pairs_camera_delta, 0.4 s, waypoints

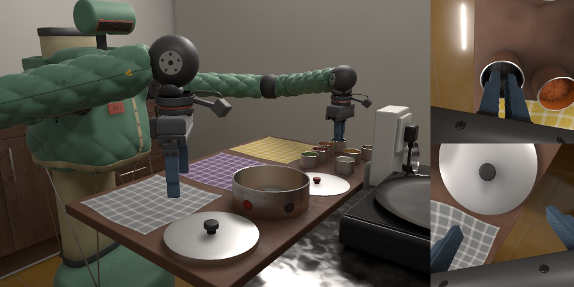R -67 63 666, 2 96 26, -5 27 -96, 110. L 431 -17 1265, 2 96 26, -74 19 -64, 8. Base. Camera 1146, -2 -97 -26

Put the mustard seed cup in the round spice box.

L: position x=+0 y=+4 z=+1 grip=+1 | base forward=+0 left=+0 turn_left=+0.0
